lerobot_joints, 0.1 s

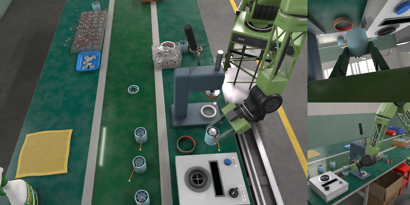R joints -10 44 122 64 -48 -16, 864 -18 878, 59 -57 -57, 69 72 0, 51. Torso joints 610. Base. Camera 1403 44 1738, -54 -31 -78, -44 89 -5
{"j1.pos": -10.2, "j2.pos": 44.3, "j3.pos": 121.7, "j4.pos": 63.8, "j5.pos": -47.9, "j6.pos": -15.6, "grip.pos": 49, "t1.pos": 610.0, "forward.pos": 0.0, "left.pos": 0.0, "turn_left.pos": 0.0}

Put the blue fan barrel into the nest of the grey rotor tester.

{"j1.pos": -9.2, "j2.pos": 44.6, "j3.pos": 117.4, "j4.pos": 62.0, "j5.pos": -44.9, "j6.pos": -19.7, "grip.pos": 39, "t1.pos": 609.9, "forward.pos": 0.0, "left.pos": 0.0, "turn_left.pos": 0.0}
